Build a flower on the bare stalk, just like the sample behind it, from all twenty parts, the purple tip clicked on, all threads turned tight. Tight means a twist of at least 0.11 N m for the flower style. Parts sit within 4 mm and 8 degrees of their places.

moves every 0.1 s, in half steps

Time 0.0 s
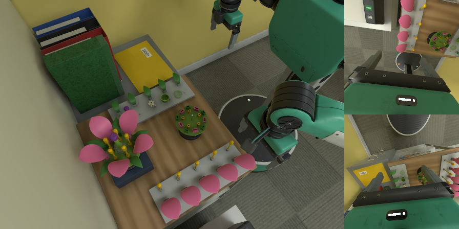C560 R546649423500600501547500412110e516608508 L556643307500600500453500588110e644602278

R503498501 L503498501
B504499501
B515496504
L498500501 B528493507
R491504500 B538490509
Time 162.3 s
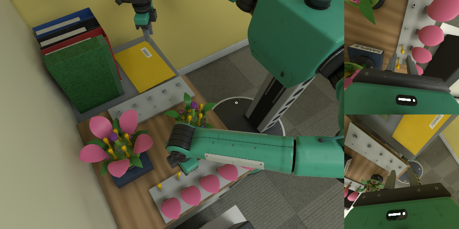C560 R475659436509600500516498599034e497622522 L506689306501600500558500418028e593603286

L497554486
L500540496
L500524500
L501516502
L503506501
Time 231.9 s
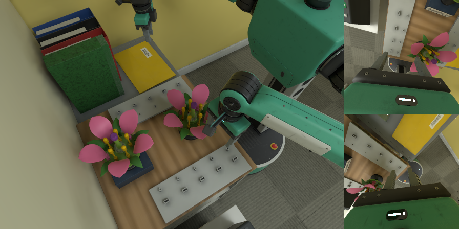C560 R475659436509600500516498599034e497622522 L535656323497600499442499582078e617602274

hold
hold
hold
hold
hold
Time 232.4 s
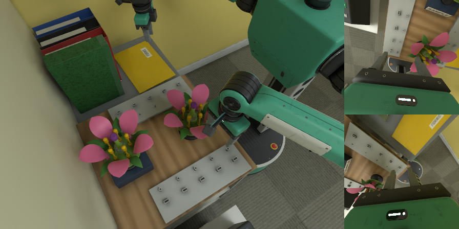C560 R475659436509600500516498599034e497622522 L535656323497600499442499582078e617602274

done
